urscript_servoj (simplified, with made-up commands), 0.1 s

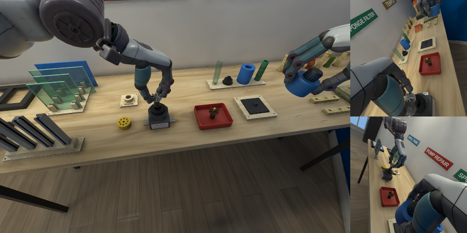R joints 149 86 -100 121 125 -59 -35, 578 -307 1046, 9 19 -98, 40 89 21, 49, tips 21 22 153, 30 93 155, 5 91 155. L joints 147 57 -104 134 82 -54 36, 578 84 983, 0 0 -100, -70 72 0, 26, tips 21 -33 153, 30 -79 155, 5 -79 155. Torso joints 320. Camera 245 5 1267, 65 4 -75, 7 -100 0
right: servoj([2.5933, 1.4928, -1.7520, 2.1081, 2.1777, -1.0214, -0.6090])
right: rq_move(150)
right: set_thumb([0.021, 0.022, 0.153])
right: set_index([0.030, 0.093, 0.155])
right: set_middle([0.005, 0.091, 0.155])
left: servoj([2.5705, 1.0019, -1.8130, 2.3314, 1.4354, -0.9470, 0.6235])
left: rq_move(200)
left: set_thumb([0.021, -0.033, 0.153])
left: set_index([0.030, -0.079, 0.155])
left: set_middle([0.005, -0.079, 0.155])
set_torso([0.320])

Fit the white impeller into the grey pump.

right: servoj([2.5935, 1.4922, -1.7519, 2.1083, 2.1773, -1.0213, -0.6079])
right: rq_move(182)
right: set_thumb([0.024, 0.067, 0.139])
right: set_index([0.029, 0.063, 0.147])
right: set_middle([0.007, 0.074, 0.150])
left: servoj([2.5530, 1.0153, -1.8141, 2.3392, 1.4167, -0.9234, 0.6294])
left: rq_move(233)
left: set_thumb([0.022, -0.045, 0.151])
left: set_index([0.029, -0.071, 0.152])
left: set_middle([0.006, -0.075, 0.153])
